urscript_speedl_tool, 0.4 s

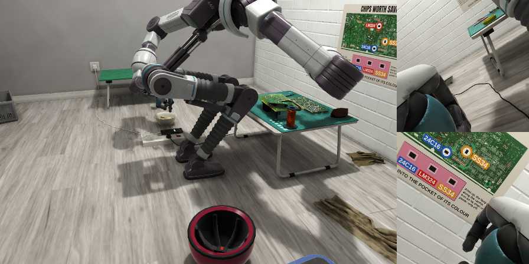R 717 390 1491, 41 91 10, 88 -42 22, 7, tips 24 39 133, 26 78 135, 9 54 93. L -198 617 1796, 27 95 14, -86 30 -41, 0, tips 34 -57 102, 26 -62 154, 8 -55 94. Base. Camera 843, -1 39 92, 100 2 0

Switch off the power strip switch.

speedl(in_tool([0.000, 0.000, 0.000, 0.00, 0.00, 0.00]), a=5) # right
rq_move(240) # right
set_thumb([0.000, 0.000, 0.000]) # right
set_index([0.000, 0.000, 0.000]) # right
set_middle([0.000, 0.000, 0.000]) # right
speedl(in_tool([0.001, -0.004, 0.053, -0.07, -0.02, -0.04]), a=5) # left
rq_move(255) # left
set_thumb([-0.002, 0.001, -0.003]) # left
set_index([-0.001, 0.002, 0.000]) # left
set_middle([0.000, 0.000, 0.000]) # left
set_base([0.000, 0.000, 0.000])
